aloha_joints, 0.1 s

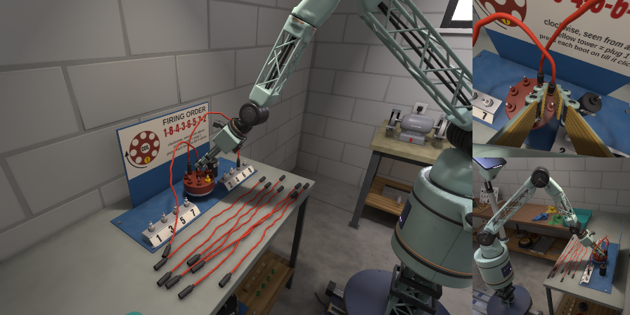R joints -25 45 111 23 -18 -14, 906 359 134, 64 16 -75, 25 -97 1, 16. Torso joints 143. Base. Camera 249 1042 661, 51 -73 -47, -81 -58 2
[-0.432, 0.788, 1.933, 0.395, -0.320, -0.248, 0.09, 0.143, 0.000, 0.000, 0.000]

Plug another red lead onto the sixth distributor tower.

[-0.432, 0.789, 1.925, 0.419, -0.304, -0.273, 0.00, 0.143, 0.000, 0.000, 0.000]
